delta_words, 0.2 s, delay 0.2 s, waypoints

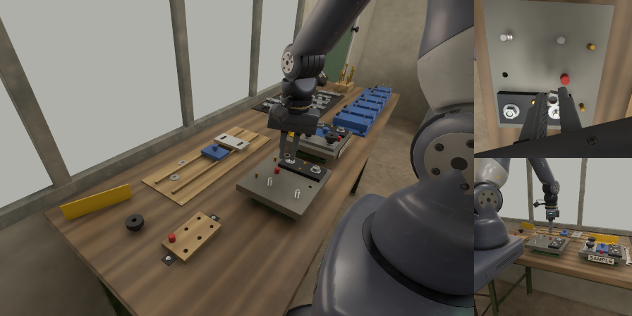R 136 324 526, -1 100 -1, -96 0 29, 16. Base. Camera 438, 1 54 84, 100 -2 0

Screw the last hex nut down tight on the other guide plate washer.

R right 22 down 14 away 45 ccw 22 close 16 B500500500
